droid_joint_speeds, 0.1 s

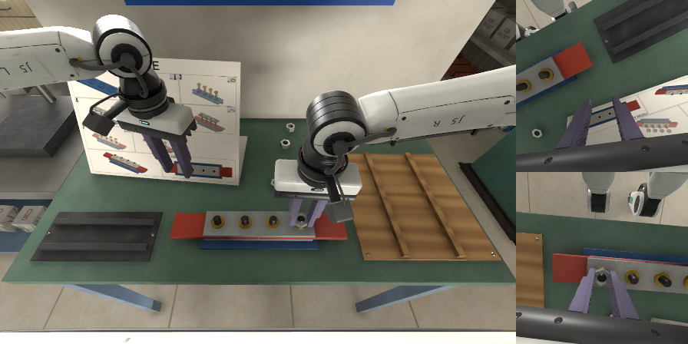R joints 97 31 -106 120 -91 76 92, 353 -92 870, 0 0 -100, 7 100 0, 26. L joints 97 41 -98 103 -86 85 44, 455 179 915, 0 0 -100, 30 95 0, 40. Torso joints 348. Base. Head 0 53. Camera 145 0 1309, 61 0 -80, 0 -100 0

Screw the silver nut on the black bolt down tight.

[-0.05, 0.03, 0.05, 0.00, -0.02, 0.06, 2.24, 1.00, 0.00, 0.00, 0.00, 0.00, 0.00, 0.00, 0.00, 0.69, -0.001, 0.000, 0.000, 0.00, 0.00, 0.00]
